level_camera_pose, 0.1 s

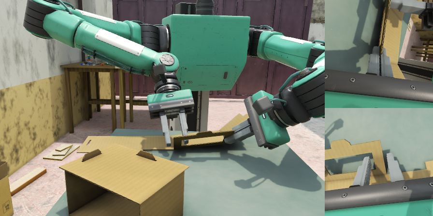R 36 217 565, 15 71 -68, -99 14 -6, 30. L 161 211 564, -59 61 52, -11 -70 70, 1. Camera 254, 0 24 97, 100 -1 0
R509554391515571432401514494030 L540553391441561552489430570001

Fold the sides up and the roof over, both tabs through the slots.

R508553393515571431401514494030 L540553391441562552489430571000
